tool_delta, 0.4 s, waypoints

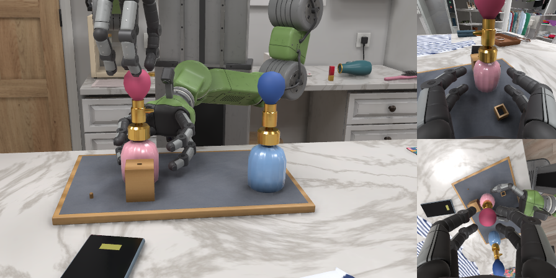R -111 101 651, 0 100 0, 24 0 97, 35, tips 19 -25 146, 18 25 146, -18 25 146, -18 -25 146. L -95 247 680, -24 26 -94, -97 0 25, 72, tips 19 44 147, 18 -44 146, -18 -43 146, -18 44 147. Base. Camera 297, 0 31 95, 100 -1 0

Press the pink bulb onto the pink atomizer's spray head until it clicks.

R566472487499499500501t500500500i500501500m500500501r500500500 L503501440501500500514t500507500i500493500m500493500r500507500 B500500500
